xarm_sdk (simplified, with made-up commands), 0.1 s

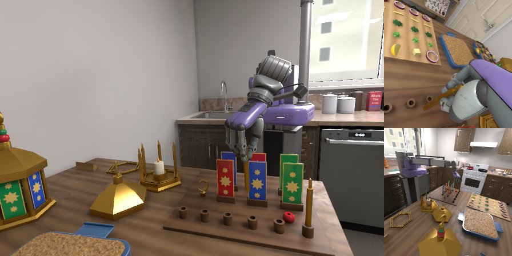R 776 208 1033, 0 0 -100, 93 -37 0, 1, tips 14 41 120, 21 62 123, 4 52 121, -13 53 119, -27 56 107. Base. Camera 1231 412 1200, -76 -62 -19, -62 78 -6
arm.set_servo_cartesian([776.3, 208.1, 1033.4, -180.0, 0.0, 68.2])
arm.set_gripper_position(8)
arm.move_thumb(14.1, 41.0, 120.5)
arm.move_index(21.1, 62.2, 122.5)
arm.move_middle(4.0, 51.5, 121.1)
arm.move_ring(-12.6, 53.3, 119.0)
arm.move_little(-27.4, 55.8, 107.3)
base.move(0.0, 0.0, 0.0)

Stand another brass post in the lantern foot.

arm.set_servo_cartesian([776.9, 152.9, 1052.0, -179.9, 0.1, 74.0])
arm.set_gripper_position(0)
arm.move_thumb(16.0, 47.4, 118.1)
arm.move_index(20.4, 55.3, 120.7)
arm.move_middle(4.1, 51.4, 121.3)
arm.move_ring(-12.6, 53.2, 119.1)
arm.move_little(-28.0, 56.4, 107.8)
base.move(0.0, 0.1, 0.0)
